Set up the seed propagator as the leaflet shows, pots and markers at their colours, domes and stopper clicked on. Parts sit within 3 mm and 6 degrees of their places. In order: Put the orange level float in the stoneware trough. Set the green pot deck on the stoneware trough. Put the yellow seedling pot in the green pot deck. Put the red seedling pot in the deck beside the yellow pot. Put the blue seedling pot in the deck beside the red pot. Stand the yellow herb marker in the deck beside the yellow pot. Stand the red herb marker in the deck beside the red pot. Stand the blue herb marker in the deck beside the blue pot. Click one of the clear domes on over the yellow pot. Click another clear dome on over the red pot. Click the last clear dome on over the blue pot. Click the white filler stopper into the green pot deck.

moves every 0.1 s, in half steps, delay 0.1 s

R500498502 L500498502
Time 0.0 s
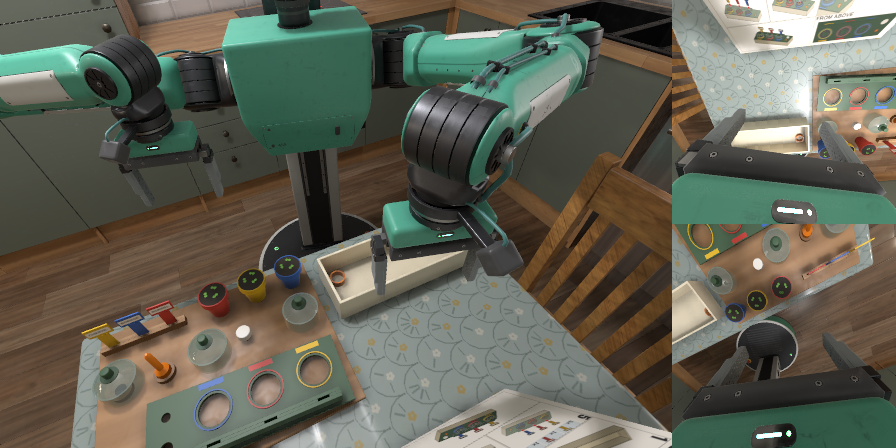C545 R429594365500600500401500485110e340552392 L523596317500600500401500487110e582553389

B499500505
B497501519
B494503537
R507496505 L507498505 B491504552
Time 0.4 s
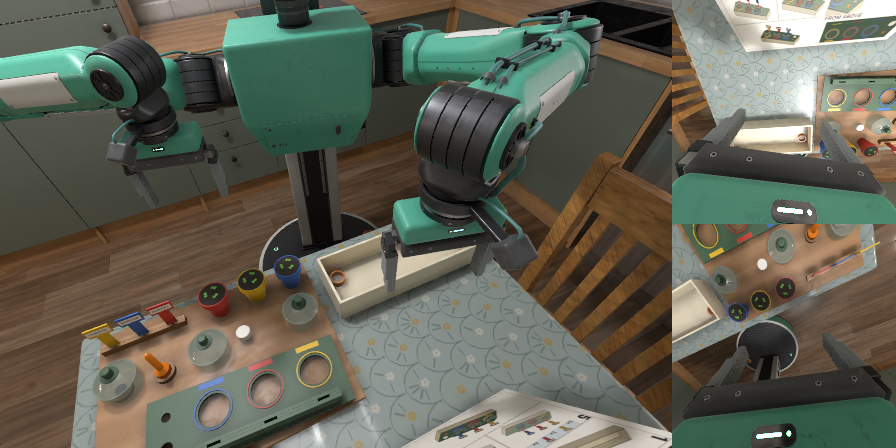C545 R433595364500600500402500481110e343552390 L528596319501600500401501483110e584553392

B489505560
B488505563
B489504558
B492503547
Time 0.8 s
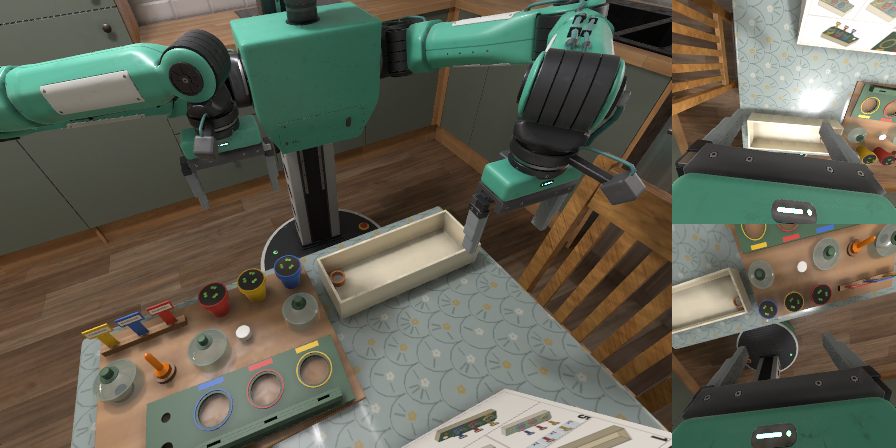C545 R457594365500600500407500464110e362552374 L559596338500600500406500466110e600553417

B495502532
B498501515
hold
hold
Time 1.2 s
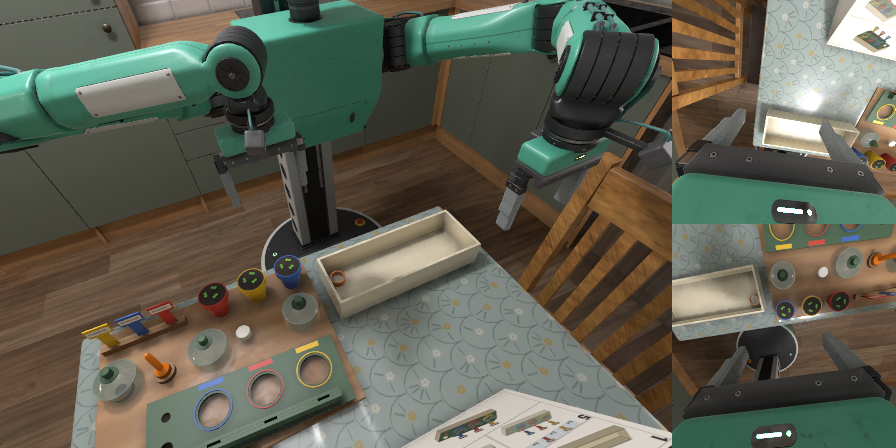C545 R467594366500600500410500457110e374552366 L570596347500600500409500459110e606553433

hold
hold
hold
hold
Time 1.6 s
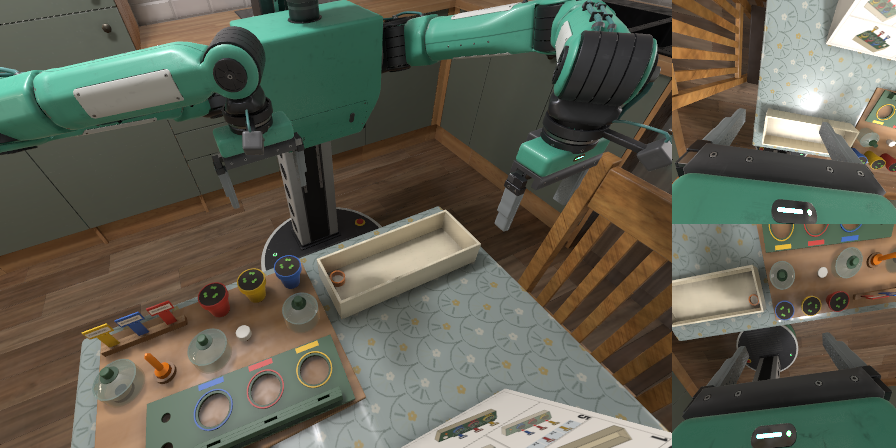C545 R466594366500600500410500457110e374552366 L570596347500600500409500459110e606553433

hold
R491502494500504500497 L505498517
R478506482500508500487 L511496537
R459514467500520500500 L520494564
R442520452500534500490 L528494584
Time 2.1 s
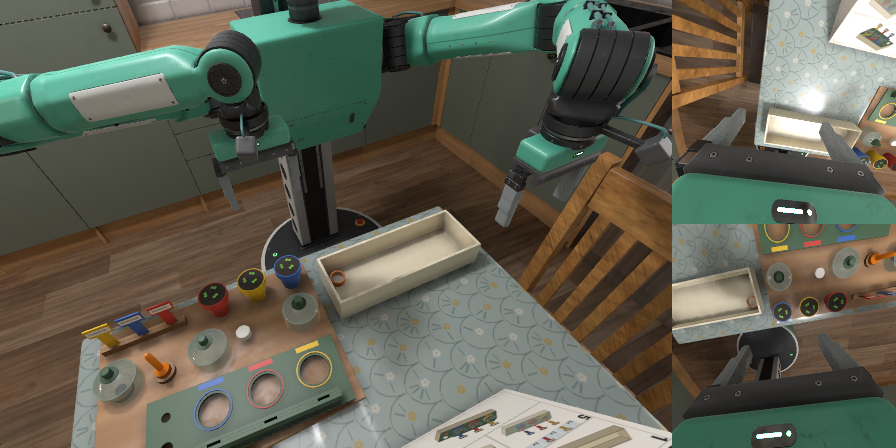C545 R464595363500600500409500460097e371553367 L571596350500600500409500459110e609553436

R432524441500548500500 L532494598
R429526436498558500489e452526529 L535492603e554500584
R429526436498566500500e459522530 L535494605e550500586
R430524438500572500490e464524527 L533494606e544506587
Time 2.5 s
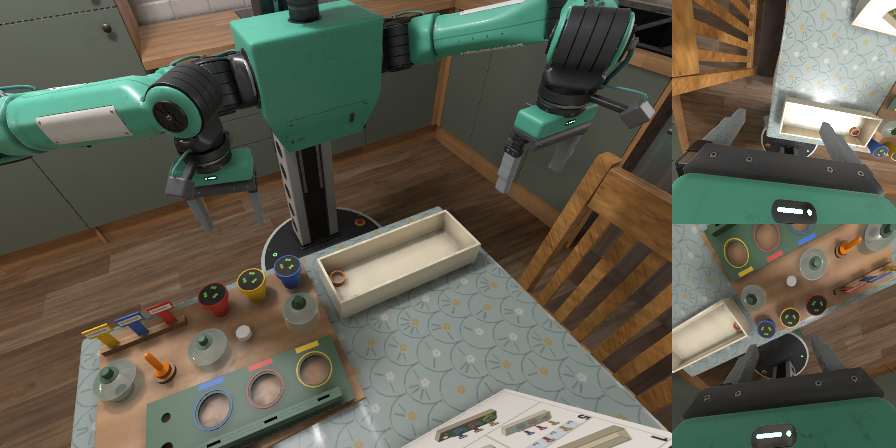C545 R451601351500600501400500492076e360560373 L578595369500600499409500459110e621553452

R429526436500574500500e470524524 L533494604
R429526434498576502489 L535494603
R429526436498574502500 L535494603
R430526438500570500491 L535494605
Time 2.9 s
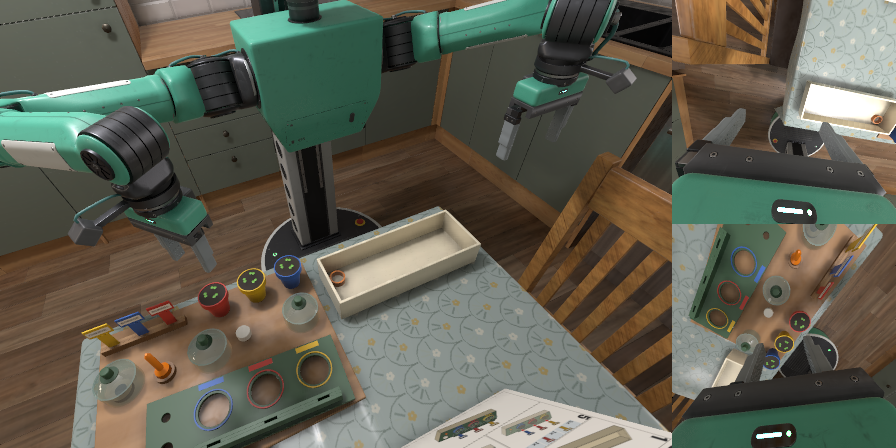C545 R435606336500600501411500546055e353565379 L585594391500600499409500459110e630555473

R430528438500562500500 L535494605
R437530442498552500500 L532494598
R461520464498530500500 L519496562e509524551
L506496523e505526507
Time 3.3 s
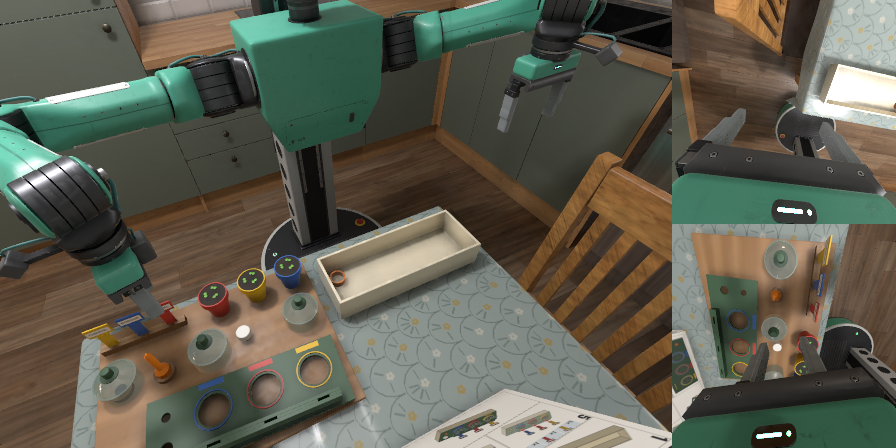C545 R421613322501600501442500581046e349569382 L593593413500600499409500458110e635560494

Le505534483
Le505536481
Le503532481
Le503534481
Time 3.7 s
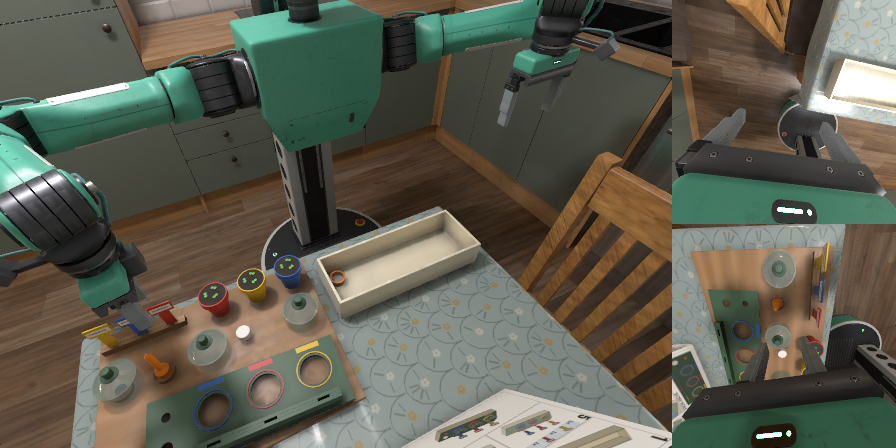C545 R419614320500600500445500584046e349570382 L593592415500600500409500459110e636567494

R496500501500502500489 L501498508e501534484
R478524482500516500500 L513498540e503524526
R459548463500528500500 L527496580
R462560468498522500500e502506498 L533494602
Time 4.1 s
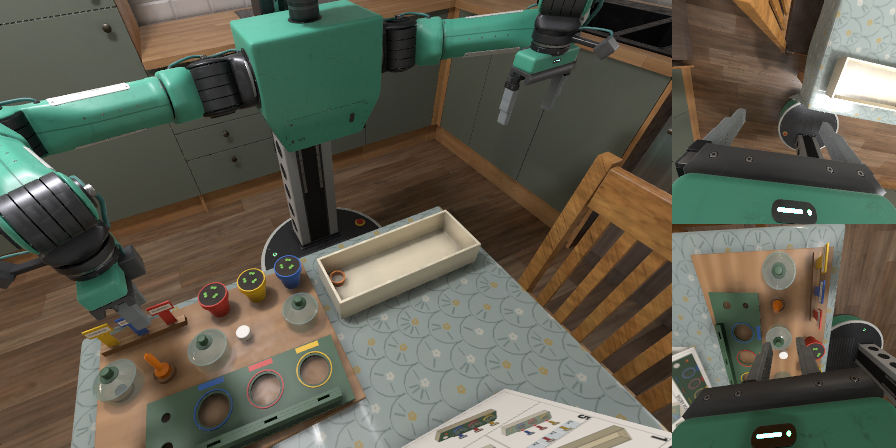C545 R417616319500600500449500586035e348570382 L594592418500600500409500459110e637573494

R476560482 L533494606
R491544494 L535494603
R498528498 L533496602
R500512502 L529496592
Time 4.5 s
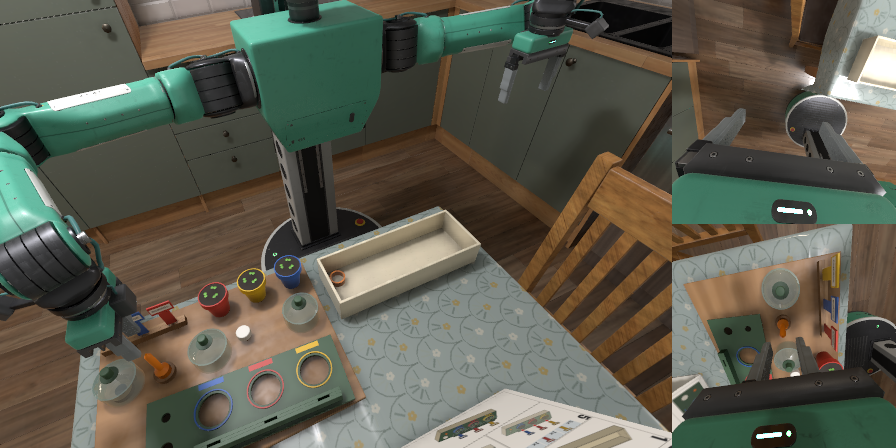C545 R412628313500600500458500591035e348572383 L602591440500600499409500459110e635575519

R500504502500500500500 L525496579
L516498552
R498500500 L507500525
L504498511
